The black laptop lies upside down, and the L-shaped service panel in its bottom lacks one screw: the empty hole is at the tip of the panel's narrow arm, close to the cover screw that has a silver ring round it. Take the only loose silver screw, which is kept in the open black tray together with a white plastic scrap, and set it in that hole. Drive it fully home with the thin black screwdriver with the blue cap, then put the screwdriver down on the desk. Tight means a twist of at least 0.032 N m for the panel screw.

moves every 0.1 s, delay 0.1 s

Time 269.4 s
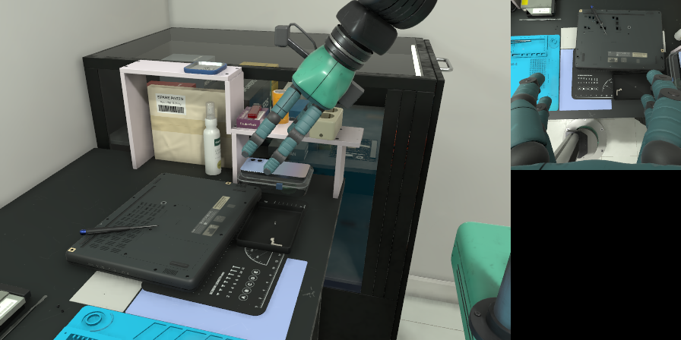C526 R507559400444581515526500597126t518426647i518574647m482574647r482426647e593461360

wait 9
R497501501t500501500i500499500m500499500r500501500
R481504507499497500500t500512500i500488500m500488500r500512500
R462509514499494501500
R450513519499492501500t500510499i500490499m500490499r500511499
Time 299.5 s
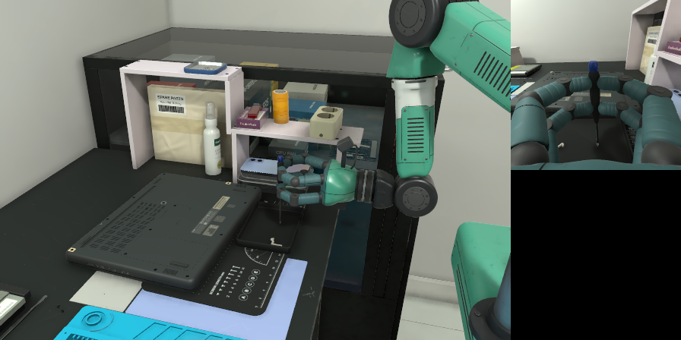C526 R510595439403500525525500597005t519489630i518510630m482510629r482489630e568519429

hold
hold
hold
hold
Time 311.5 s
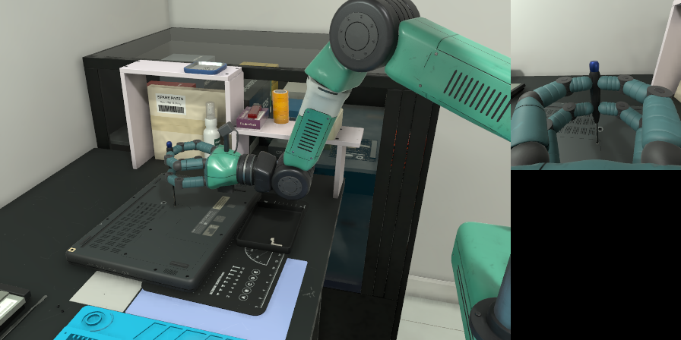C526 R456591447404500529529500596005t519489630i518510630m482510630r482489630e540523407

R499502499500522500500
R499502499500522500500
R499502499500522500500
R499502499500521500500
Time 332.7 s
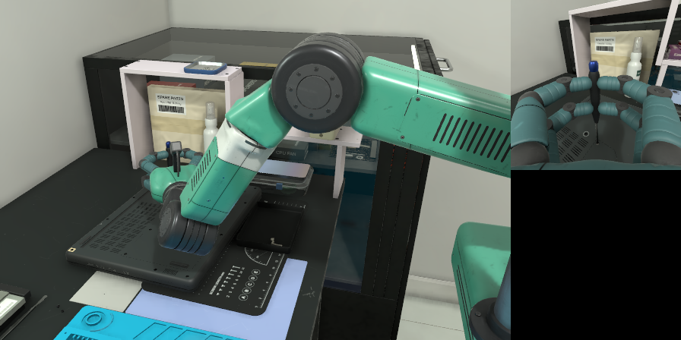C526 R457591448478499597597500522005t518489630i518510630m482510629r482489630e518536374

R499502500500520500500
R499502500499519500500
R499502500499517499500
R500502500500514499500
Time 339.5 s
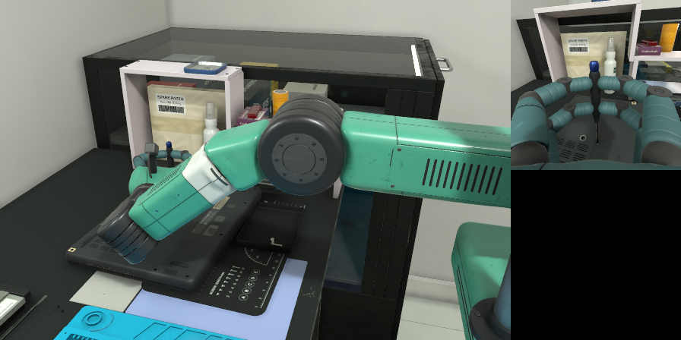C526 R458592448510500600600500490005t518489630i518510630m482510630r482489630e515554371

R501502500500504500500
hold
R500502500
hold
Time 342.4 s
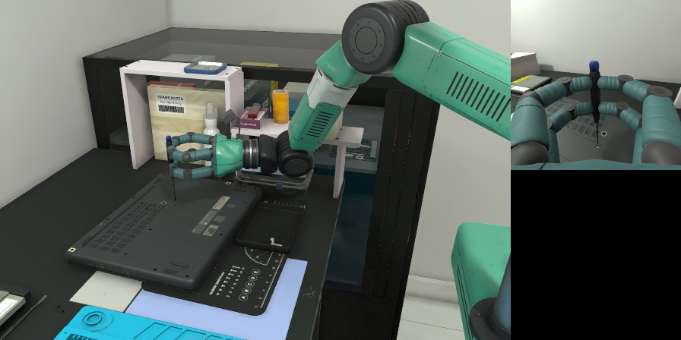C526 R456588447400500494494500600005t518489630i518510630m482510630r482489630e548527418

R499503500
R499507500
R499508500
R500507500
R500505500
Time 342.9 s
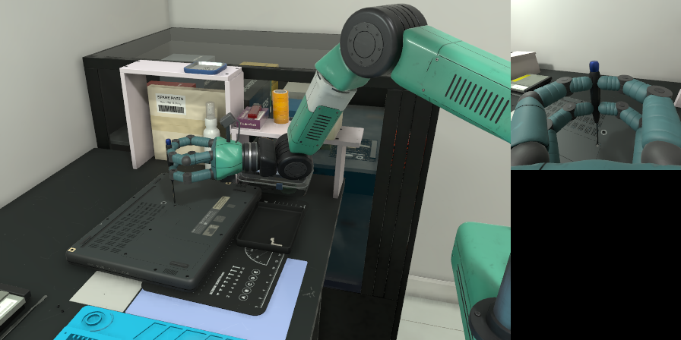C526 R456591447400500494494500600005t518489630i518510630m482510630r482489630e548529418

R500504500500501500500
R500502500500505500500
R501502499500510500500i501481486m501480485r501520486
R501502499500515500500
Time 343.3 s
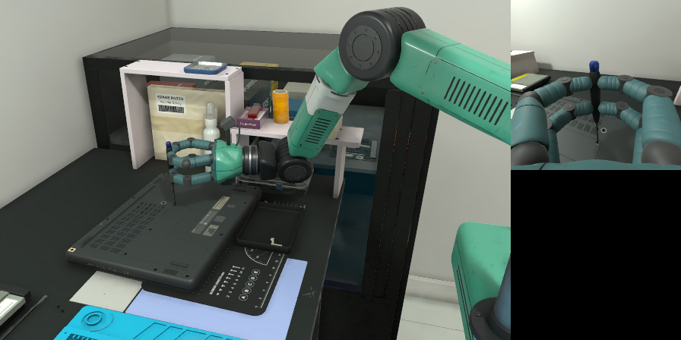C526 R456591447400500498498500600005t518489630i518510630m482510630r482489630e547528417

R500502499500517500500
R500502499500519500500
R500502499500520500500
R500502499500521500500
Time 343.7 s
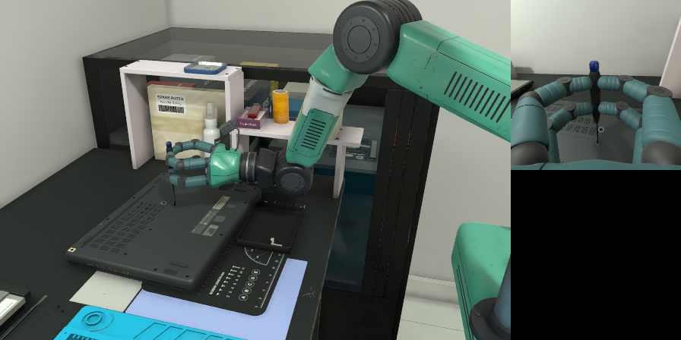C526 R456591447402499520520500598005t518489630i518510630m482510630r482489630e542524411

R499502499500521499500
R499502499500521499500
R499502499499521500500
R500502499499521500500
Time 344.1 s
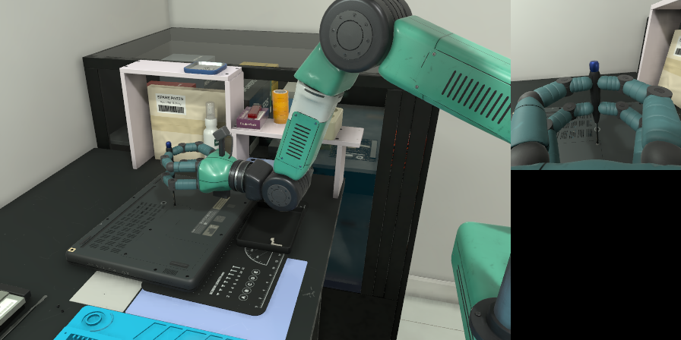C526 R456591448411500545545500589005t518489630i518510630m482510630r482489630e535522401

R500502498500521500500
R499502498500521500500
R499502499500521500500
R499502499500521500500
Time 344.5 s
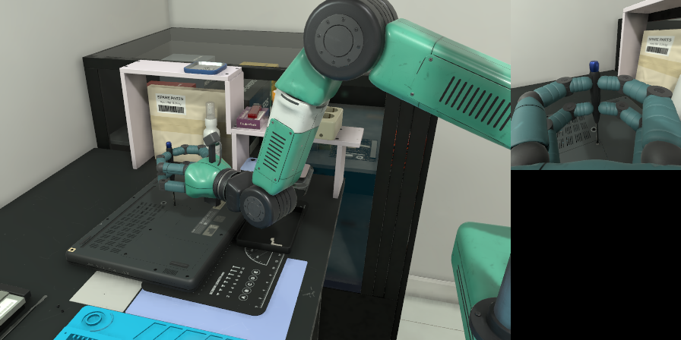C526 R456592448426499567567500574005t518489630i518510630m482510630r482489630e529523390

R499502499500521499500
R499502499500521499500
R499502499500521500500
R500502499500520500500
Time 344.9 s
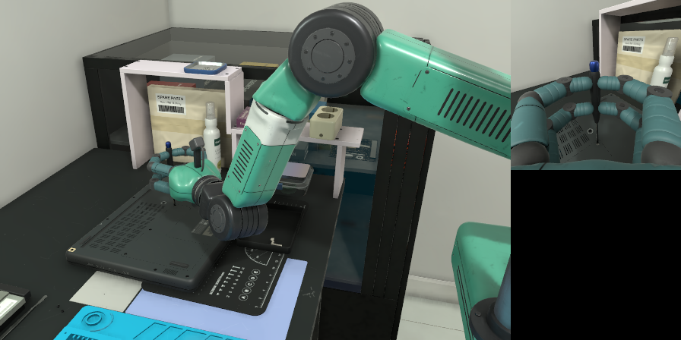C526 R457592448447500585585500553005t518489630i518510630m482510630r482489630e523526381

R500502499499520500500
R500502500499520500500
R499502499500521500500
R499502499500521500500
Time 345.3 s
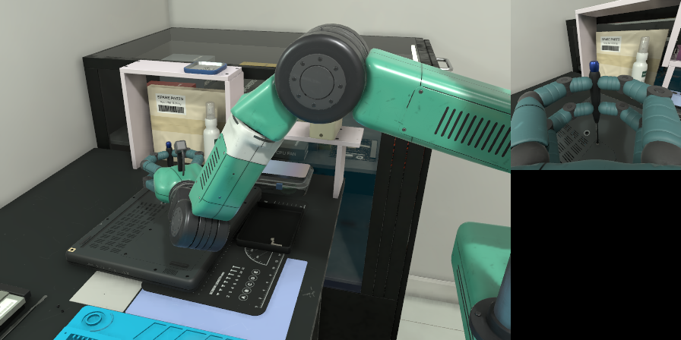C526 R457592449471500596596500529005t518489630i518510630m482510630r482489630e519533375

R499502499500520500500
R499502500500519500500
R500502500500518500500
R499502501500517500500
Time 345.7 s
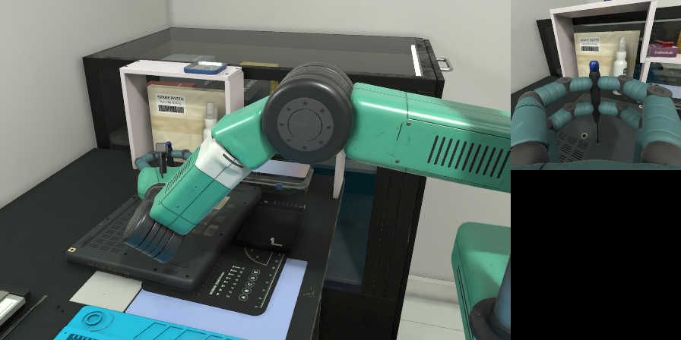C526 R458592449497500600600500503005t518489630i518510630m482510630r482489630e516546372

R499501501500515500500
R500502500
R500502500500504500500
hold
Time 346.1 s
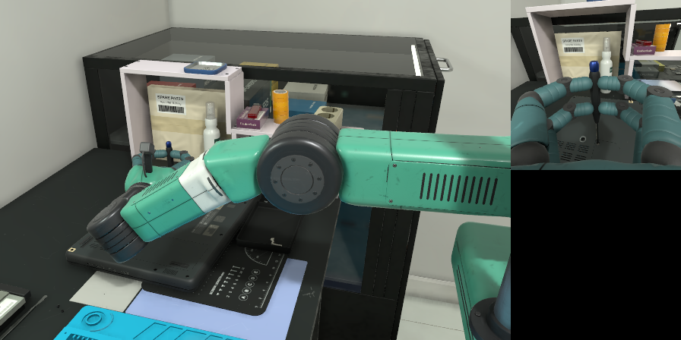C526 R458592449513500599599500487005t518489630i518510630m482510630r482489630e515558371

hold
hold
R501499500
R501496500500499500500
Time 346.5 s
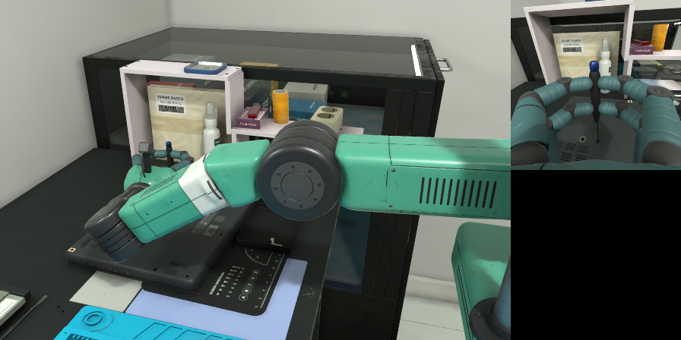C526 R458592449513500599599500487005t518489630i518510630m482510630r482489630e515558371

R500494500500493500500
R500493500500487500500
R501495500500481500500
R502497501500477500500
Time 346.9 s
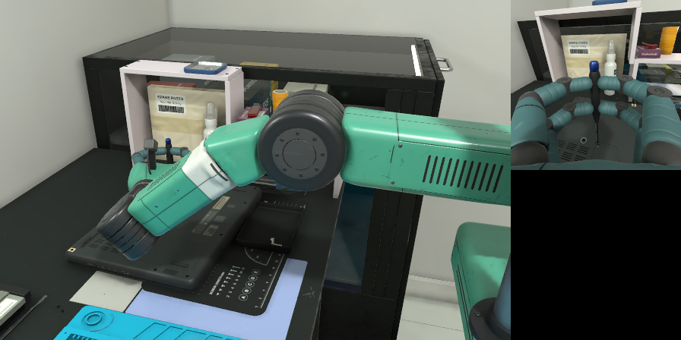C526 R457589449499499600600500501005t518489630i518510630m482510630r482489630e516543372

R502498501500473500500
R502499501499471500500t500510494i501481485m501480484r501520487
R502499500499468499500
R502499500500467499500
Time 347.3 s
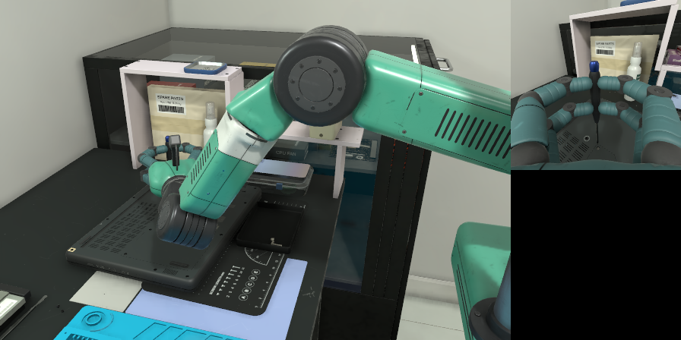C526 R457589449467500594594500533005t518489630i518510630m482510630r482489630e520530375

R502499501500467500500
R501500501500467500500
R501500501500467500500
R501500501500466500500
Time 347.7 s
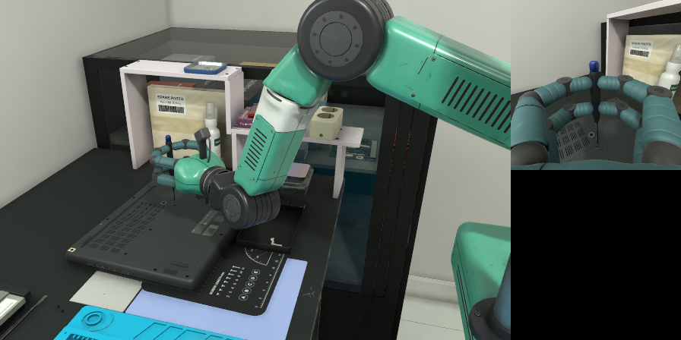C526 R456588448426500567567500574005t518489630i518510630m482510630r482489630e531519391

R500500501500466500500
R500500502500466500500
R500499502500467500500
R501500502501467500500
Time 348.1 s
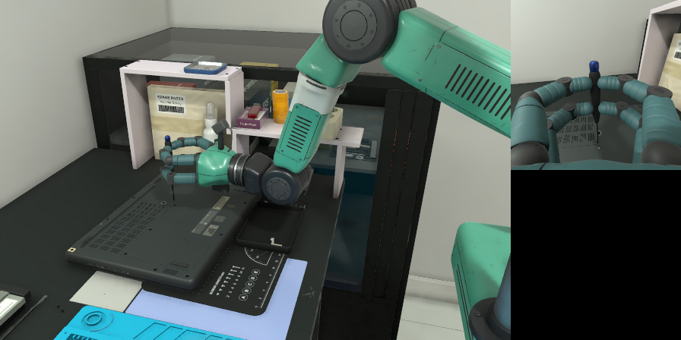C526 R456588447404500530530501596005t518489630i518510630m482510630r482489630e541520407

R501500502501469500500
R500500503501475501500
R500500502501483501500
hold
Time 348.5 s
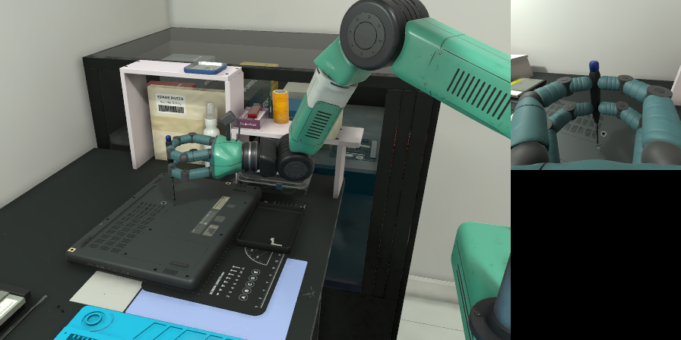C526 R456588447400500496496500600005t518489630i518510630m482510630r482489630e548526417

R500500500500497500500
hold
hold
R500504501
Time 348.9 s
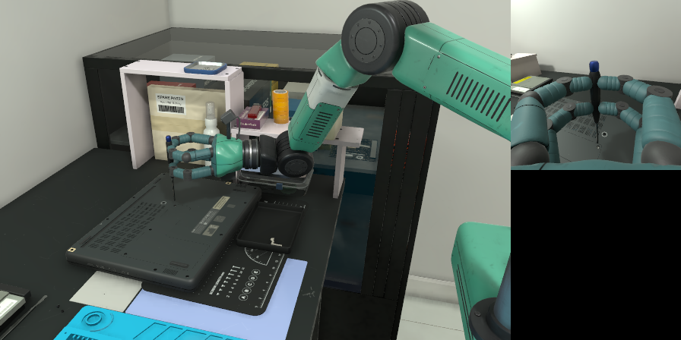C526 R456588447400500494494501600005t518489630i518510630m482510630r482489630e548527418

R499507500
R499508500
R500506500
R500505500
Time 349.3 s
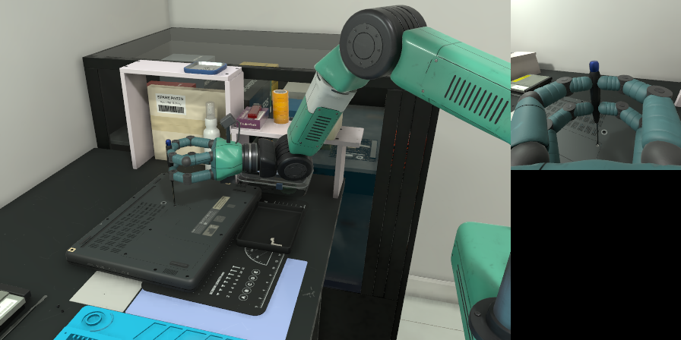C526 R456591447400500494494500600005t518489630i518510630m482510630r482489630e548529419

R500505500500501500500
R500503500500505500500
R501502499500510500500
R500502499500515500500
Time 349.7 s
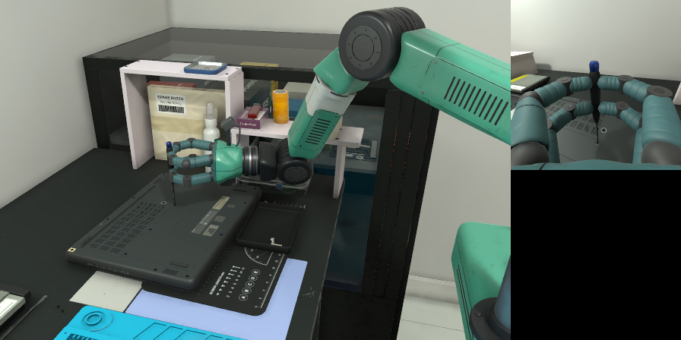C526 R456592447400499500500500600005t518489630i518510630m482510630r482489630e547528417

R500502499500518499500
R500502499500520499500
R500502499500520499500
R500502498500520500500
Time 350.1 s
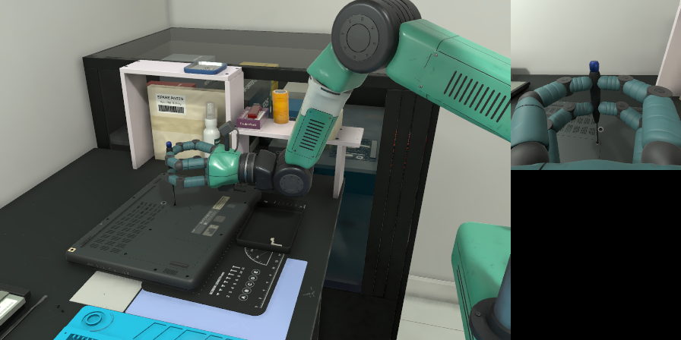C526 R456592447403500524524500597005t518489630i518510630m482510630r482489630e542524410

R500502498500521500500
R499502499500521500500
R499502499500521499500
R499502499500521499500
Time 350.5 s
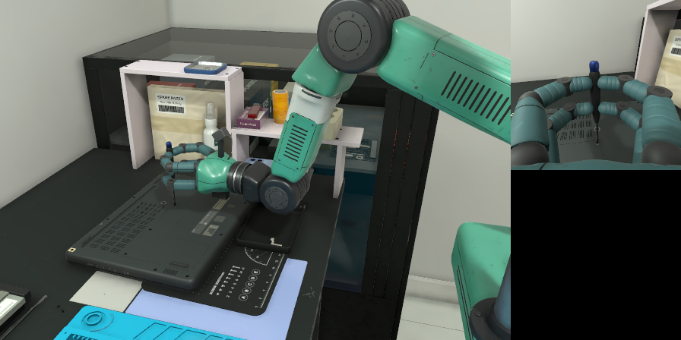C526 R456592448413500549549500587005t518489630i518510630m482510630r482489630e535522401

R500502499500521500500
R500502499500521500500
R500502499500521500500t500509495i501480485m501479483r501520488
R499502499500521500500
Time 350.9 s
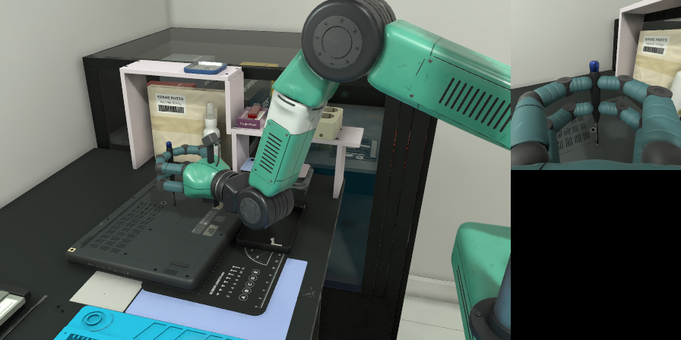C526 R457592448429499570570500571005t518489630i518510630m482510630r482489630e529523390

R499502499500520500500
R499502499499521500500
R499502499499521500500
R499502499500521500500
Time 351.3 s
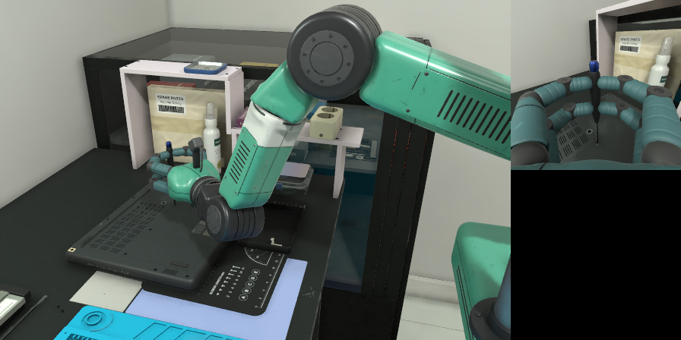C526 R457592448450500587587501550005t518489630i518510630m482510630r482489630e524526381

R499502499500520499500
R499502499500520500500
R499502499500521500500
R499502499500521500500
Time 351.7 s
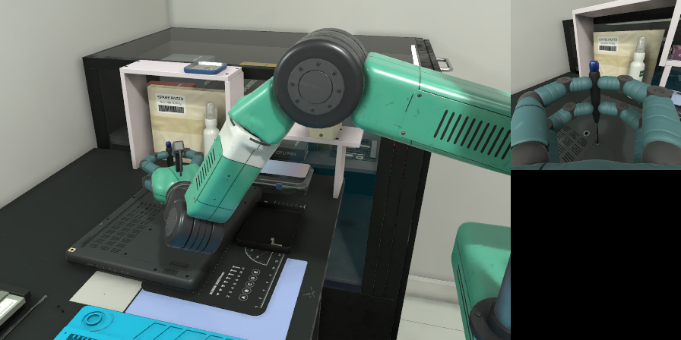C526 R457592448474499597597500526005t518489630i518510630m482510630r482489630e519533375

R499502500500520500500
R499502500500519500500
R500502500500518500500
R500502501499517500500
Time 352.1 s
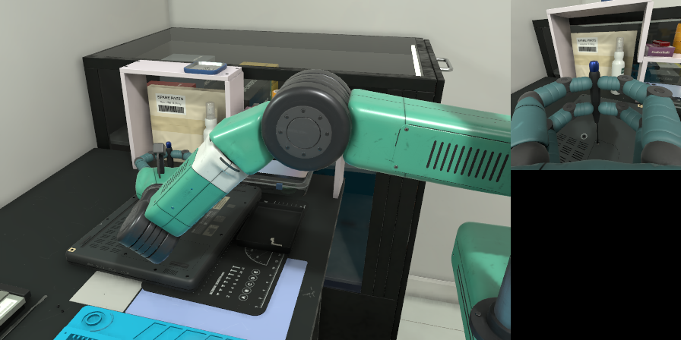C526 R458592448500499600600500500005t518489630i518510630m482510630r482489630e516546372

R500502501499514500500
R500502500500509500500
R500502500
hold
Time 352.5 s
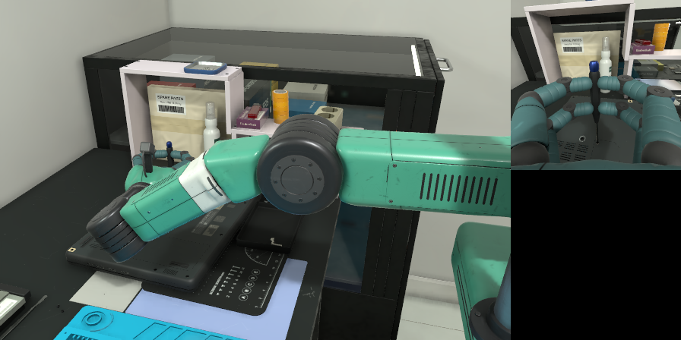C526 R458592449513500599599501487005t518489630i518510630m482510630r482489630e515557371

hold
R500499500
R500496501500499499500
R499494501500494499500
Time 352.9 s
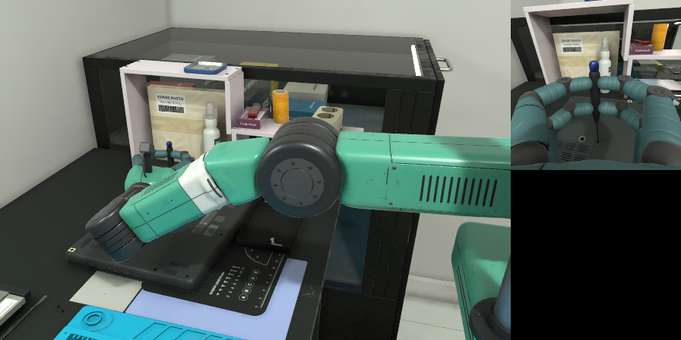C526 R458591449513500599599500487005t518489630i518510630m482510630r482489630e515556371

R500493501500487500500
R501495500500481500500
R502497500500476500500
R502498500500473500500
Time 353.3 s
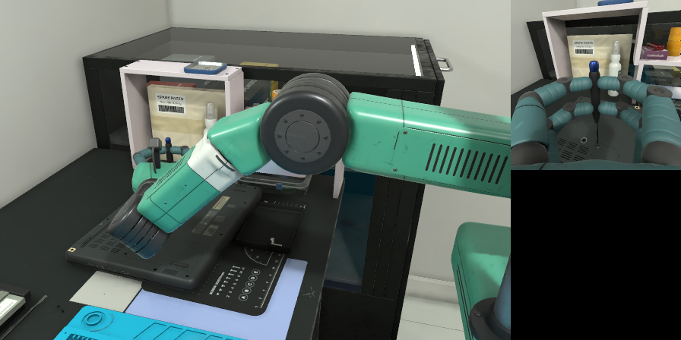C526 R457589449490499600600500510005t518489630i518510630m482510630r482489630e518539373

R502498501499471500500
R502498501499469500500
R502499501500467500500
R502499500500467500500
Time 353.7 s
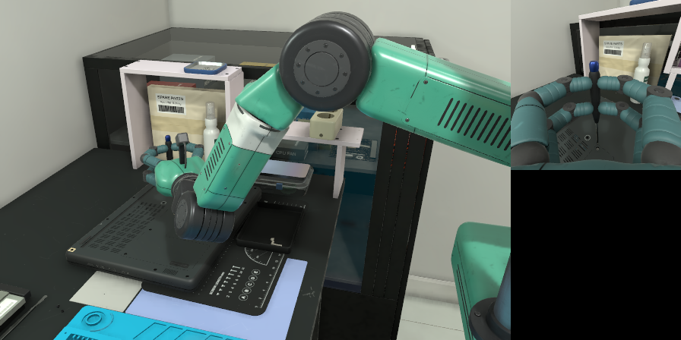C526 R457588449452500588588500548005t518489630i518510630m482510630r482489630e524524380

R501500500500467500500
R500500501500467500500
R500500502500466500500
R501500502500466500500
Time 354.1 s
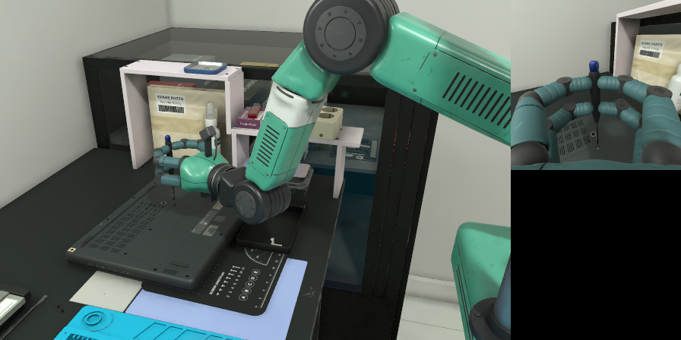C526 R456588448419500559559501581005t518489630i518510630m482510630r482489630e533519395

R501500501500466500500
R500500502501466500500
R500500502501466500500
R501500503501470500500
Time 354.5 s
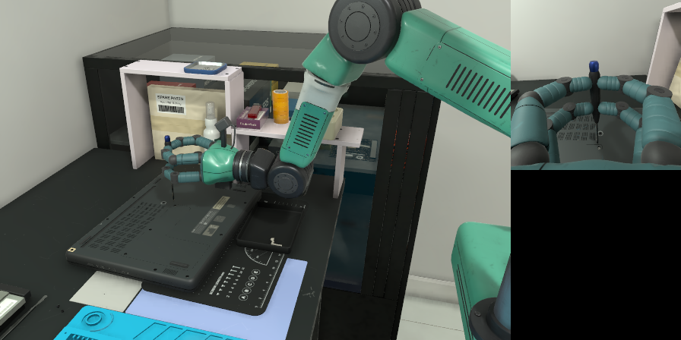C526 R456588447402500518518501598005t518489630i518510630m482510630r482489630e544522411

R501500502501476500500
R500500501501484500500
R500500501500491500500
hold
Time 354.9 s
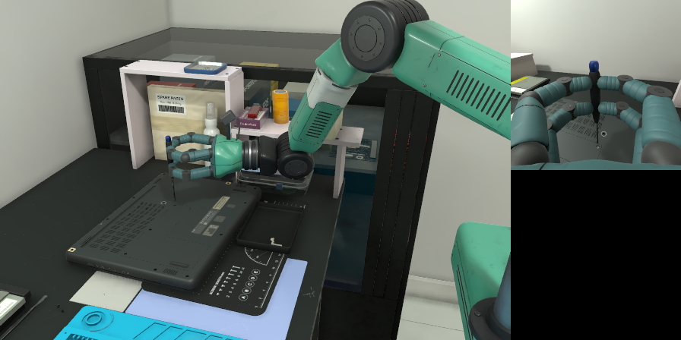C526 R456588447400500495495500600005t518489630i518510630m482510630r482489630e548526418

hold
hold
R499503500
R499507500
R499508499
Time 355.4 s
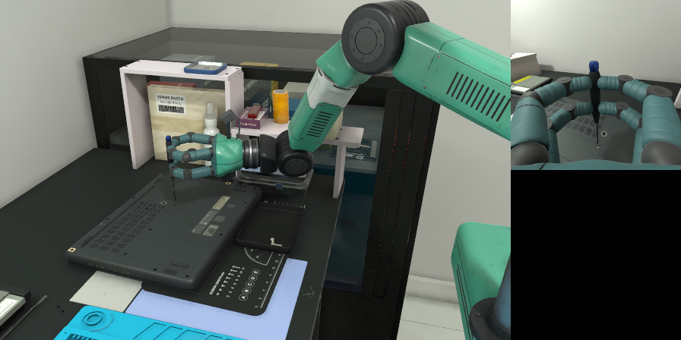C526 R456589447400500494494501600005t518489630i518510630m482510630r482489630e548527418

R500507500
R500505500
R500505500500501500500
R500503500500505500500
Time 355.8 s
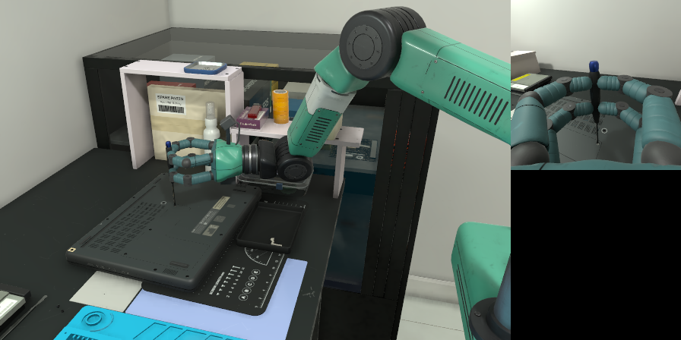C526 R456592447400500494494500600005t518489630i518510630m482510630r482489630e548529419

R501502499500510500500
R501502499500515500500
R500502499500518500500
R500502499500519500500
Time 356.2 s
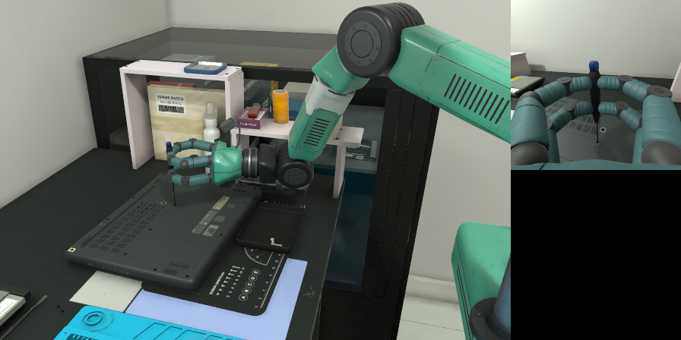C526 R456592447400500508508500600005t518489630i518510630m482510630r482489630e545526414

R500502499500520500500
R500502499500521499500
R499502498500521499500
R499502498500521499500
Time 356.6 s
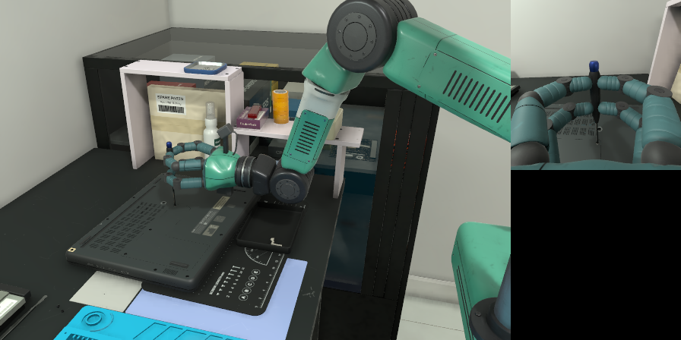C526 R456592447406500534534500594005t518489630i518510630m482510630r482489630e539522406

R500502499500520500500
R500502499500520500500
R500502499500521500500
R499502499500521500500
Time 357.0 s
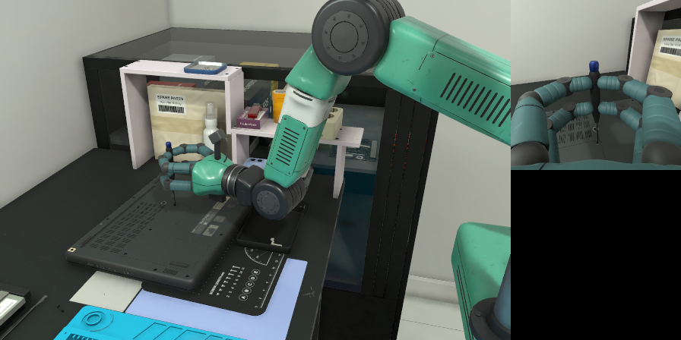C526 R456592448418500557557500582005t518489630i518510630m482510630r482489630e532522396

R499502499500521500500
R499502499500521500500
R499502498500521500500
R499502499500521500500
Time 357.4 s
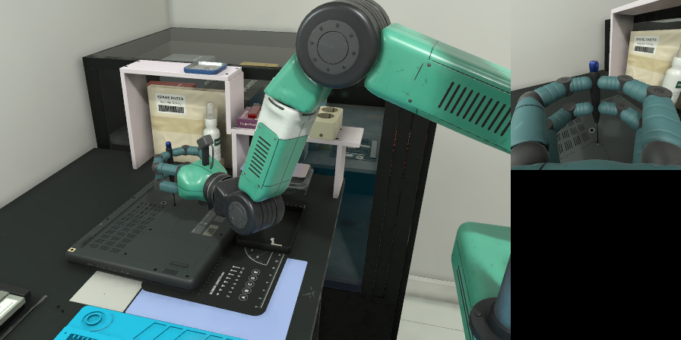C526 R456592448436499577577500564005t518489630i518510630m482510630r482489630e526524386

R499502499499521500500
R500502499499521500500
R500502499500521500500
R499502499500521500500
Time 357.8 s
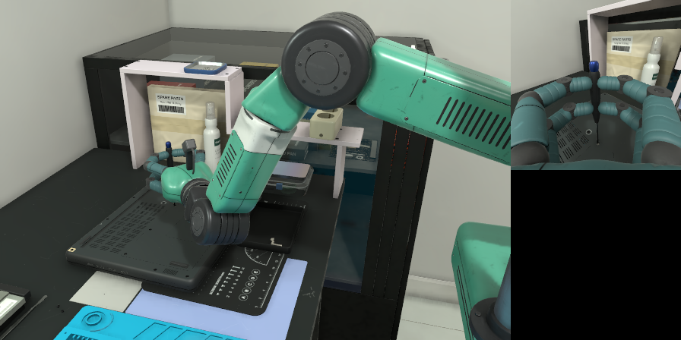C526 R457592448459500591591500541005t518489630i518510630m482510630r482489630e521529378

R499502499500520500500
R499502499499520500500
R500502500499520500500
R499502500500520500500
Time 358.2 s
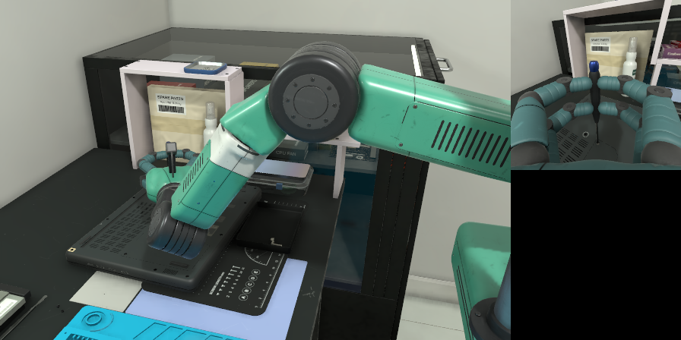C526 R457592448484500599599501516005t518489630i518510630m482510630r482489630e518539373

R499502500500519499500
R499502500500517499500
R499502500500514500500
R500502500500509500500
